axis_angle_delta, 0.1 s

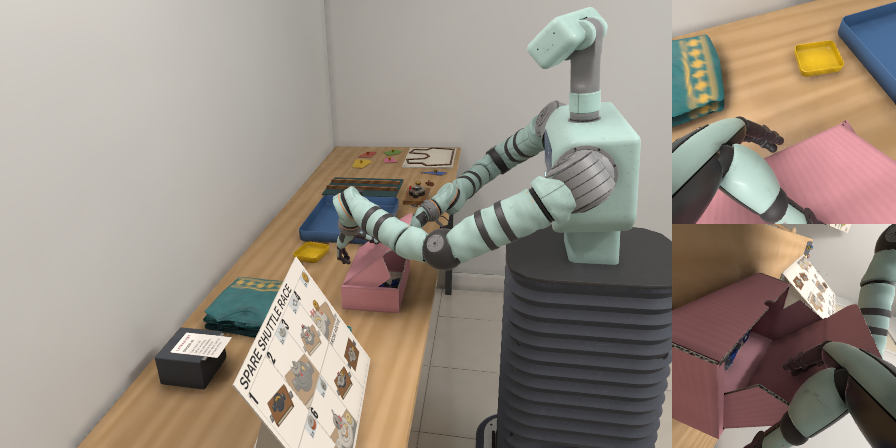R 484 -92 120, 89 3 -46, 3 99 12, 81, tips 13 -11 103, 18 86 105, 4 89 105. L 555 -4 115, -47 -51 -72, -83 -2 56, 81, tips 13 11 103, 17 -89 104, 4 -90 105. Base. Camera 230 1379 821, 25 -88 -40, -97 -25 -6

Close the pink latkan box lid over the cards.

right position: 0.1 -0.2 -0.1; rotation: -0.06 1.00 -0.07 0.1; thumb: 0.0 0.1 0.0; index: 0.0 0.4 -0.2; middle: 0.0 0.0 0.0
left position: 0.0 0.0 0.0; rotation: 0.14 -0.96 0.24 0.1; thumb: 0.0 -0.2 0.0; middle: 0.0 0.0 0.0
base: 0.0 0.0 0.0
